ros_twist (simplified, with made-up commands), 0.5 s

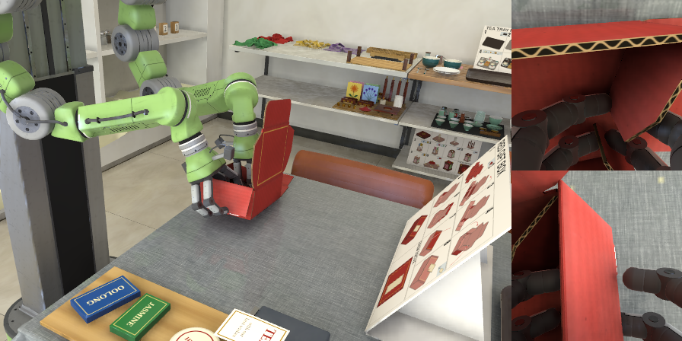R 515 -49 50, 50 7 -86, 4 -100 -6, 40, tips 18 -30 131, 18 26 130, -18 19 127, -18 -38 135. L 490 124 25, 19 2 -98, -4 100 1, 0, tips 21 17 147, 18 4 139, -18 -2 142, -18 15 146. Base. Camera 948 -792 551, -40 81 -42, 88 47 6

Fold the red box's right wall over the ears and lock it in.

right_twist: {linear: {x: 0.007, y: 0.000, z: -0.007}, angular: {x: -0.07, y: -0.12, z: -0.01}}
right_gripper: {position: 0.043}
right_thumb: {thumb_x: 0.000, thumb_y: 0.000, thumb_z: 0.000}
right_index: {index_x: 0.000, index_y: 0.002, index_z: 0.000}
right_middle: {middle_x: 0.000, middle_y: 0.016, middle_z: 0.006}
right_ring: {ring_x: 0.000, ring_y: 0.014, ring_z: -0.005}
left_twist: {linear: {x: 0.000, y: -0.001, z: 0.000}, angular: {x: 0.00, y: 0.00, z: 0.00}}
left_gripper: {position: 0.000}
left_thumb: {thumb_x: 0.000, thumb_y: 0.000, thumb_z: 0.000}
left_index: {index_x: 0.000, index_y: 0.000, index_z: 0.000}
left_middle: {middle_x: 0.000, middle_y: 0.000, middle_z: 0.000}
left_ring: {ring_x: 0.000, ring_y: 0.000, ring_z: 0.000}
cmd_vel: {linear: {x: 0.000, y: -0.001}, angular: {z: -0.003}}
